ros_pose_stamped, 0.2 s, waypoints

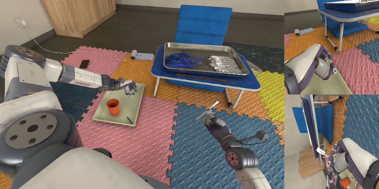R 587 87 249, 22 93 30, 74 4 -68, 0, tips 19 36 106, 20 54 108, 6 45 62, -10 43 56, -22 42 51. L 511 475 143, 27 -49 -83, -93 -35 -9, 5, tips 17 -32 106, 18 -61 108, 6 -43 74, -10 -40 66, -21 -39 60. Base. Head 42 46. Camera 110 54 735, 51 47 -72, 67 -74 0
right_pose: {position: {x: 0.5872, y: 0.0872, z: 0.2492}, orientation: {x: -0.571, y: -0.161, z: -0.393, w: 0.703}}
right_gripper: {position: 0.0000}
right_thumb: {thumb_x: 0.0188, thumb_y: 0.0362, thumb_z: 0.1059}
right_index: {index_x: 0.0199, index_y: 0.0540, index_z: 0.1083}
right_middle: {middle_x: 0.0064, middle_y: 0.0454, middle_z: 0.0623}
right_ring: {ring_x: -0.0101, ring_y: 0.0431, ring_z: 0.0558}
right_little: {little_x: -0.0221, little_y: 0.0422, little_z: 0.0509}
left_pose: {position: {x: 0.5114, y: 0.4748, z: 0.1433}, orientation: {x: 0.780, y: -0.553, z: 0.263, w: 0.130}}
left_gripper: {position: 0.0054}
left_thumb: {thumb_x: 0.0173, thumb_y: -0.0318, thumb_z: 0.1060}
left_index: {index_x: 0.0183, index_y: -0.0608, index_z: 0.1075}
left_middle: {middle_x: 0.0062, middle_y: -0.0434, middle_z: 0.0742}
left_ring: {ring_x: -0.0100, ring_y: -0.0400, ring_z: 0.0661}
left_little: {little_x: -0.0213, little_y: -0.0392, little_z: 0.0595}
base: {forward: 0.0000, left: 0.0000, turn_left: 0.000}
head: {pan: 0.737, tilt: 0.802}

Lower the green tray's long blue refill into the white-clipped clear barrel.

right_pose: {position: {x: 0.5878, y: 0.0923, z: 0.2379}, orientation: {x: -0.550, y: -0.242, z: -0.465, w: 0.650}}
right_thumb: {thumb_x: 0.0205, thumb_y: 0.0480, thumb_z: 0.0998}
right_index: {index_x: 0.0209, index_y: 0.0436, index_z: 0.1017}
right_middle: {middle_x: 0.0064, middle_y: 0.0445, middle_z: 0.0629}
right_ring: {ring_x: -0.0102, ring_y: 0.0434, ring_z: 0.0556}
right_little: {little_x: -0.0217, little_y: 0.0421, little_z: 0.0508}
left_pose: {position: {x: 0.5167, y: 0.5345, z: 0.1208}, orientation: {x: 0.829, y: -0.521, z: 0.181, w: 0.087}}
left_gripper: {position: 0.0047}
left_thumb: {thumb_x: 0.0174, thumb_y: -0.0326, thumb_z: 0.1064}
left_index: {index_x: 0.0173, index_y: -0.0612, index_z: 0.1077}
left_middle: {middle_x: 0.0062, middle_y: -0.0444, middle_z: 0.0742}
left_ring: {ring_x: -0.0102, ring_y: -0.0400, ring_z: 0.0649}
left_little: {little_x: -0.0210, little_y: -0.0382, little_z: 0.0595}
base: {forward: 0.0001, left: -0.0001, turn_left: 0.000}
